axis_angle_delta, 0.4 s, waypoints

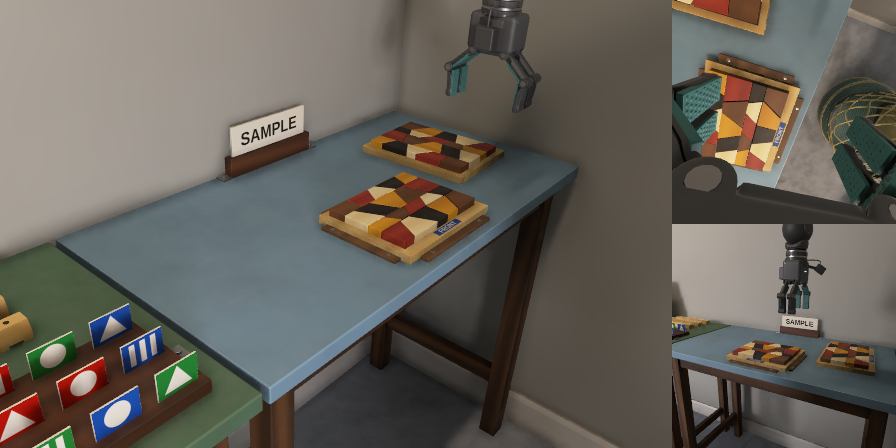R 505 -486 198, 0 0 -100, -93 38 0, 112. Camera 440 600 530, 25 -84 -48, -95 -31 4

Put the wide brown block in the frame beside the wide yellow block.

done
